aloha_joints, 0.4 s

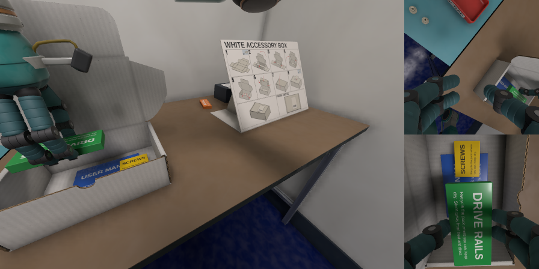R joints 90 17 -66 79 -101 95 75, 448 75 914, 0 0 -100, -100 -4 0, 45, tips 0 -32 145, 12 30 146, -12 30 146. L joints 26 113 -15 122 -64 54 -21, 397 340 1030, 30 -30 -90, 57 -70 42, 29, tips 0 23 146, 12 -22 146, -12 -22 146. Torso joints 474. Base. Head -28 33. Camera 186 -41 1046, 74 -39 -54, -47 -88 0
[0.452, 1.968, -0.266, 2.130, -1.122, 0.943, -0.370, 0.23, 0.000, 0.023, 0.146, 0.012, -0.022, 0.146, -0.012, -0.022, 0.146, 1.576, 0.305, -1.153, 1.372, -1.769, 1.652, 1.313, 0.36, 0.000, -0.032, 0.145, 0.012, 0.030, 0.146, -0.012, 0.030, 0.146, 0.474, 0.000, 0.000, 0.000, -0.488, 0.577]

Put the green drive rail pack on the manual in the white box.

[0.452, 1.970, -0.268, 2.130, -1.119, 0.940, -0.373, 0.23, 0.000, 0.024, 0.146, 0.012, -0.022, 0.147, -0.012, -0.022, 0.146, 1.495, 0.256, -1.224, 1.300, -1.848, 1.544, 1.296, 0.24, 0.000, -0.023, 0.144, 0.012, 0.024, 0.145, -0.012, 0.023, 0.145, 0.474, 0.000, 0.000, 0.000, -0.488, 0.577]
